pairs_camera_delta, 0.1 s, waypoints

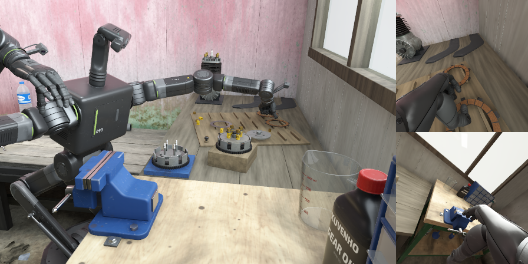R -373 -67 850, 28 95 16, 82 -15 -55, 96, tips 15 -12 123, 21 106 124, 4 106 125, -13 107 122, -28 104 102. L 395 -76 1699, 37 86 36, 11 34 -93, 18, tips 17 -24 106, 17 -70 107, 7 -44 74, -10 -40 66, -21 -40 60. Base. Camera 541, 2 -94 -34

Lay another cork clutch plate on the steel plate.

R: position x=-1 y=+0 z=+0 rotation rx=+0.4 ry=+0.3 rz=+0.4 | L: position x=+0 y=+0 z=+0 grip=-1 thumb thumb_x=+0 thumb_y=+0 thumb_z=+0 index index_x=+0 index_y=+1 index_z=+0 middle middle_x=+0 middle_y=+0 middle_z=+0 ring ring_x=+0 ring_y=+0 ring_z=+0 little little_x=+0 little_y=+0 little_z=+0 | base forward=+0 left=+0 turn_left=+0.0
